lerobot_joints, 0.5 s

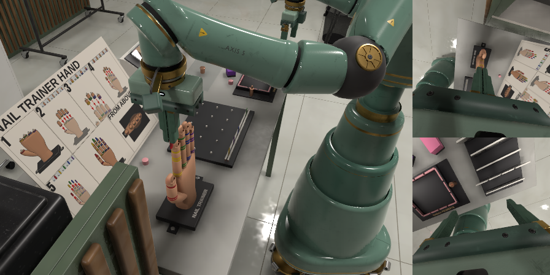R joints 6 -1 -9 100 48 -132 57, 366 -189 107, 0 0 -100, 0 -100 0, 110. L joints 9 59 20 77 103 -135 -52, 329 638 281, -1 -2 -100, 99 17 -1, 1. Torso joints 497. Base. Camera 46 1017 693, 36 -65 -67, -87 -49 1
{"right_j1.pos": 6.0, "right_j2.pos": -0.9, "right_j3.pos": -8.7, "right_j4.pos": 100.5, "right_j5.pos": 48.4, "right_j6.pos": -132.5, "right_j7.pos": 57.3, "right_grip.pos": 100, "left_j1.pos": 8.8, "left_j2.pos": 58.6, "left_j3.pos": 19.6, "left_j4.pos": 76.8, "left_j5.pos": 103.3, "left_j6.pos": -135.3, "left_j7.pos": -51.6, "left_grip.pos": 1, "t1.pos": 497.3, "forward.pos": 0.0, "left.pos": 0.0, "turn_left.pos": 0.0}

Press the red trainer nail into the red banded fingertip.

{"right_j1.pos": 6.0, "right_j2.pos": -0.8, "right_j3.pos": -8.8, "right_j4.pos": 100.3, "right_j5.pos": 48.3, "right_j6.pos": -132.2, "right_j7.pos": 57.2, "right_grip.pos": 100, "left_j1.pos": 9.4, "left_j2.pos": 51.5, "left_j3.pos": 20.6, "left_j4.pos": 72.4, "left_j5.pos": 89.1, "left_j6.pos": -127.1, "left_j7.pos": -61.9, "left_grip.pos": 0, "t1.pos": 498.2, "forward.pos": 0.1, "left.pos": -0.1, "turn_left.pos": 0.0}
